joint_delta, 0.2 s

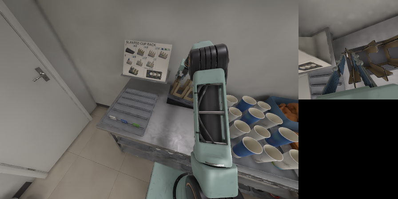R joints -19 47 -23 67 35 49 -10, 748 125 1080, 37 19 -91, 0 -98 -21, 27. Torso joints 433. Base. Head 17 47. Camera -4 158 1569, 65 20 -73, 29 -96 0

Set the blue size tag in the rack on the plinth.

R502492498491494517503500 B500500500
